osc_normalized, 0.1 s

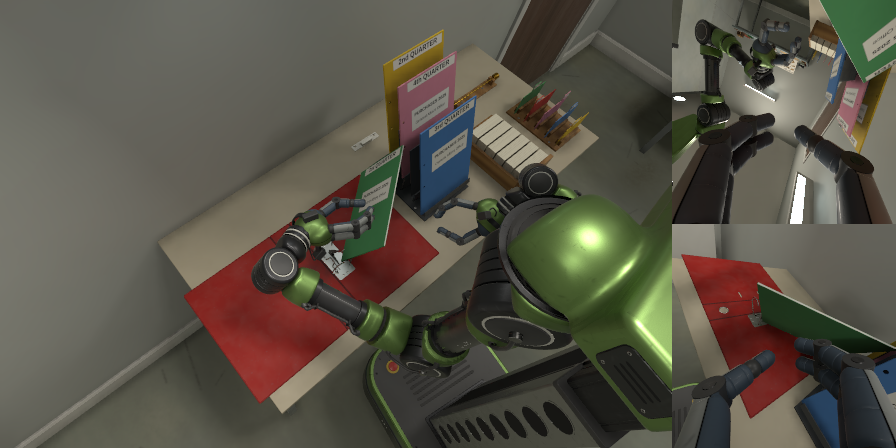R 334 15 986, 54 68 -51, 83 -33 45, 21, tips 0 -18 143, 12 20 145, -12 20 145. L 402 218 1116, -10 -99 0, 94 -10 -34, 21, tips 0 20 145, 12 -18 147, -12 -18 147. Base. Camera 56 538 1922, 38 -28 -88, -50 -86 5

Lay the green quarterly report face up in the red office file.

[0.049, 0.005, 0.007, -0.079, -0.065, 0.040, 0.84, 0.000, 0.000, 0.000, 0.000, -0.009, -0.001, 0.000, -0.009, -0.001, 0.004, 0.038, 0.006, -0.017, 0.001, -0.003, 0.68, 0.000, 0.000, 0.000, 0.000, 0.004, -0.007, 0.000, 0.005, -0.006, 0.000, 0.000, 0.000]
